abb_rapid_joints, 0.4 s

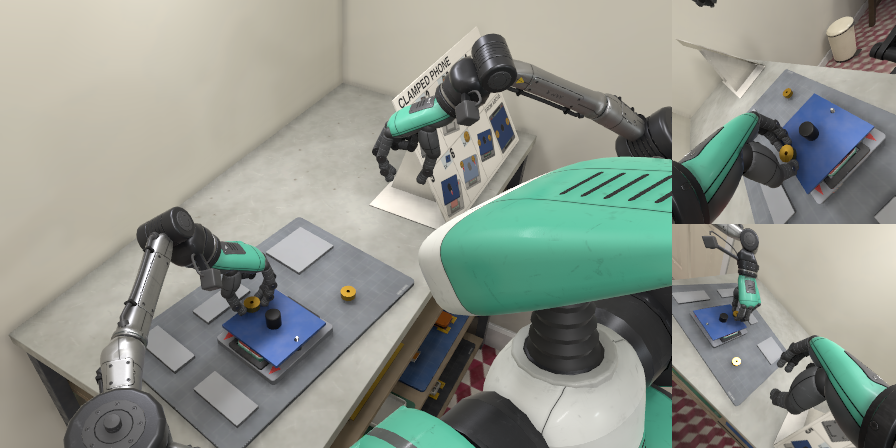R joints 124 64 -73 117 -81 82 -154, 467 -160 251, 1 0 -100, 84 54 1, 34, tips 15 22 124, 24 71 125, 6 72 125, -10 41 66, -21 39 60. L joints 108 41 -92 82 125 -72 -60, 560 98 59, -1 0 -100, 11 99 0, 24, tips 20 -28 124, 24 -68 125, 5 -66 125, -10 -43 56, -22 -42 51. Torso joints 153. Base. Camera -58 425 795, 59 -49 -64, -65 -76 -1
T_ROB_R: MoveAbsJ [124.1,63.6,-72.7,117.4,-81.1,82.4,-154.2], vmax, fine, tool0;
T_ROB_R: g_MoveTo 34.1;
T_ROB_R: Set_thumb [15.1,22.3,124.3];
T_ROB_R: Set_index [23.8,71.3,125.3];
T_ROB_R: Set_middle [6.0,71.5,124.9];
T_ROB_R: Set_ring [-9.8,40.6,66.0];
T_ROB_R: Set_little [-21.4,38.8,59.6];
T_ROB_L: MoveAbsJ [108.3,41.0,-91.8,81.6,124.6,-71.7,-60.3], vmax, fine, tool0;
T_ROB_L: g_MoveTo 23.6;
T_ROB_L: Set_thumb [19.7,-28.0,123.8];
T_ROB_L: Set_index [24.1,-67.5,125.1];
T_ROB_L: Set_middle [5.1,-65.5,125.4];
T_ROB_L: Set_ring [-10.0,-43.2,56.1];
T_ROB_L: Set_little [-21.9,-42.1,50.6];
Set_torso [152.7];
Set_base [0.0,0.0,0.0];

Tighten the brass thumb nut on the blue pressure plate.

T_ROB_R: g_MoveTo 33.9;
T_ROB_R: Set_thumb [15.2,21.7,124.3];
T_ROB_R: Set_little [-21.2,38.8,59.7];
T_ROB_L: MoveAbsJ [108.3,41.0,-91.7,81.6,124.6,-71.8,-60.4], vmax, fine, tool0;
T_ROB_L: g_MoveTo 29.7;
T_ROB_L: Set_thumb [18.7,-25.0,123.8];
T_ROB_L: Set_index [24.6,-69.7,125.1];
T_ROB_L: Set_middle [6.1,-69.4,125.4];
T_ROB_L: Set_ring [-10.0,-42.8,57.1];
T_ROB_L: Set_little [-21.4,-41.6,51.0];
